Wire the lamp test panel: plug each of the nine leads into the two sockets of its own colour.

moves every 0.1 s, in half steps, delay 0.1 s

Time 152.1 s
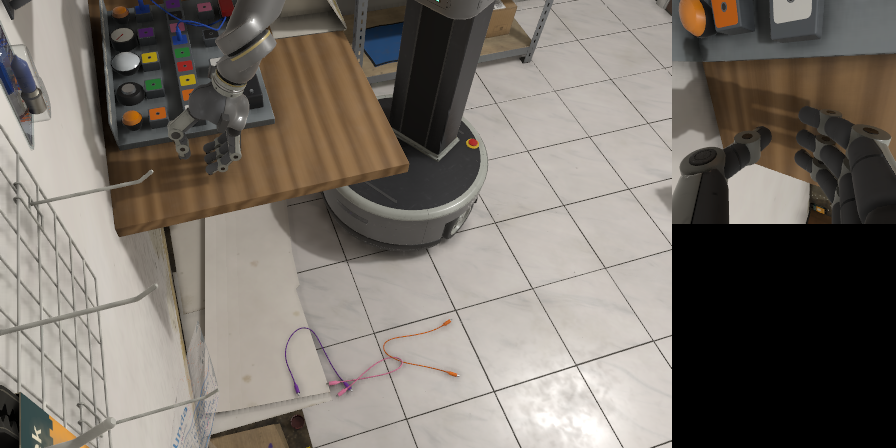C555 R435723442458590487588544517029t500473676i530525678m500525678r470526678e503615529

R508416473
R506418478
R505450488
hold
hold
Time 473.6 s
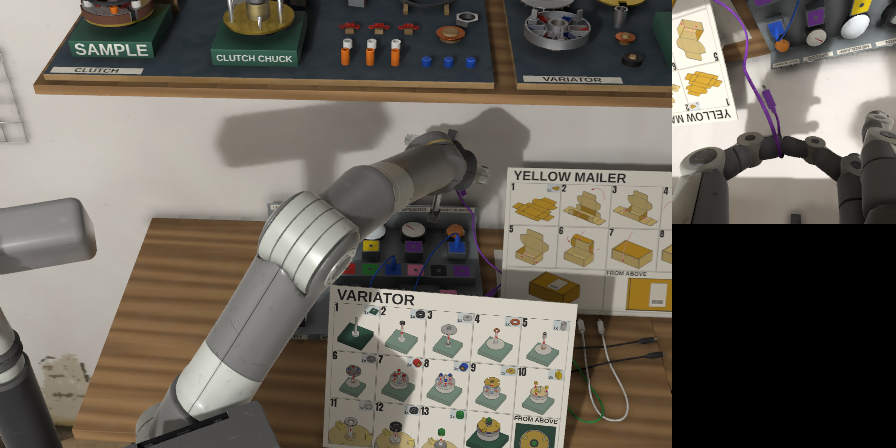C539 R551739585523560577406492534000t500489658i530603674m500506660r470595676e488667451

hold
hold
hold
hold
hold
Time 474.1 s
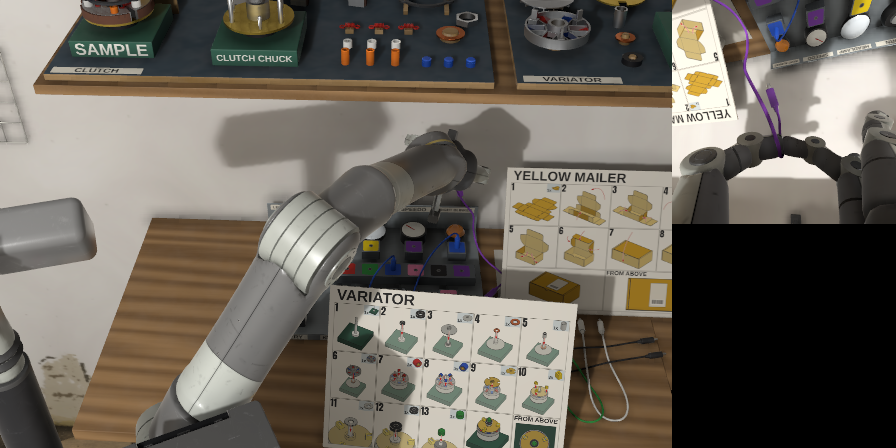C539 R551739585523560577406492534000t500489658i530603674m500506660r470595676e488667451

hold
hold
hold
hold
hold
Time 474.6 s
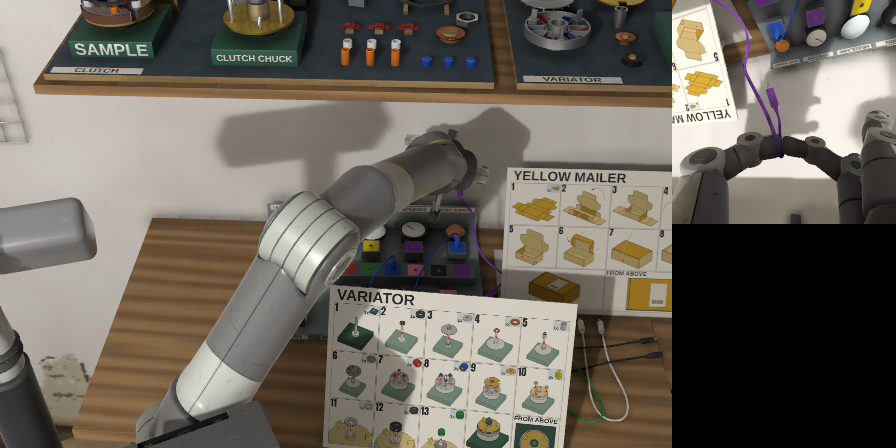C539 R551739585523560577406492534000t500489658i530603674m500506660r470595676e488667451

hold
hold
hold
hold
hold
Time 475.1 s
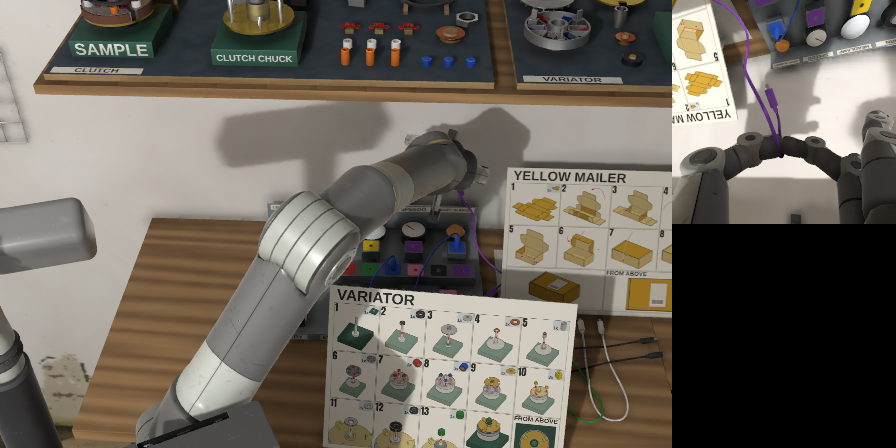C539 R551739585523560577406492534000t500489658i530603674m500506660r470595676e488667451

hold
hold
R501496498500502497500
R503484493503510490500
R504472488505516481500
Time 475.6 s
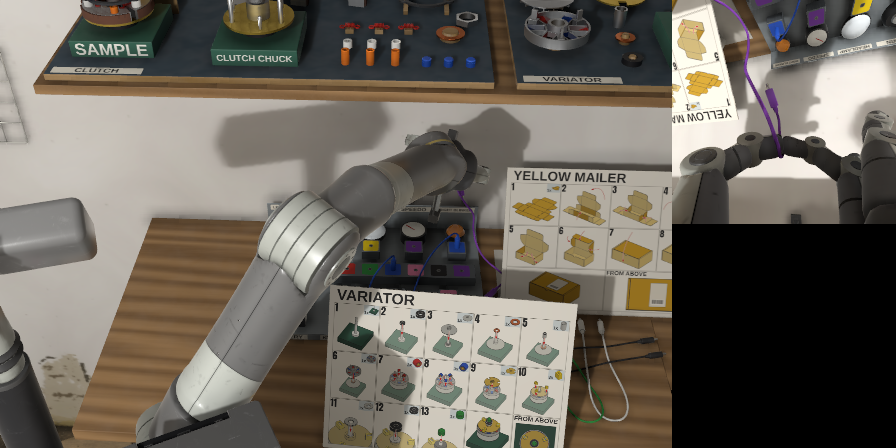C539 R552739585524560577406493534000t500489658i530603674m500506660r470595676e488667451

R504468485505518478500
R507470485506518479500
R507472488505516481500
R507472488505514481500
R502470488507512482500
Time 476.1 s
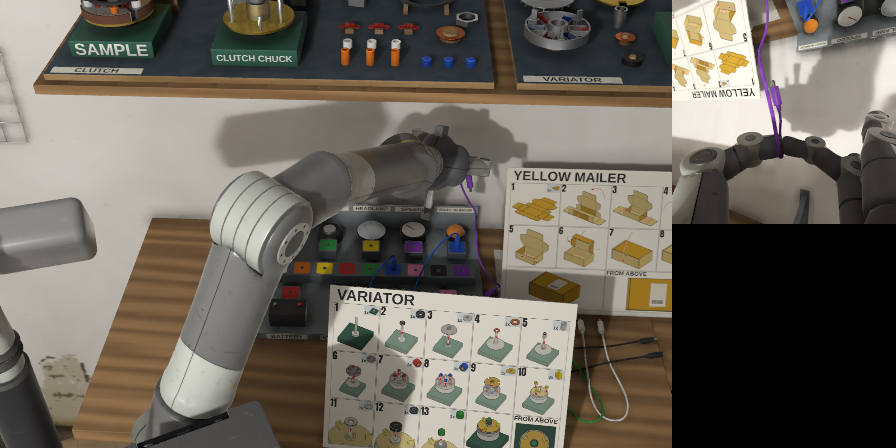C539 R554730582547548574413508549000t500489658i530603674m500506660r470595676e469659455

R504472485505512484500
R505468484507514482500
R501460480512514479500
R497452475518512478500
R495448471522508482500
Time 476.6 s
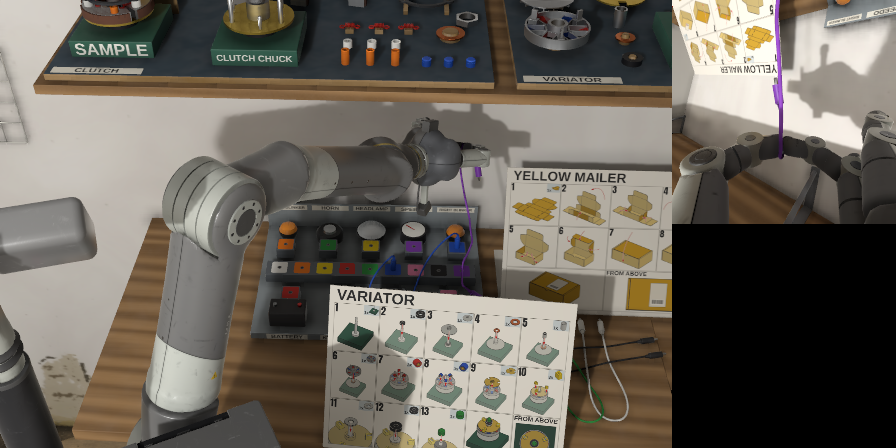C539 R555720577563531571422518560000t500489658i530603674m500506660r470595676e457656456

R488450473525502484500
R472454477524496489500
R460460483522494492500
R456470488517494495500
R459482493510496498500
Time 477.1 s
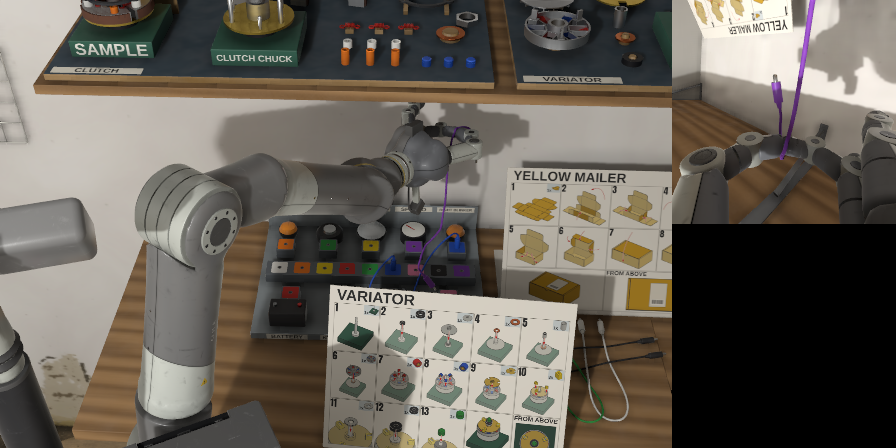C539 R550707571565510576424513564000t500489658i530603674m500506660r470595676e452654449

R477490497
R493498499
R500502500502500501500
hold
hold
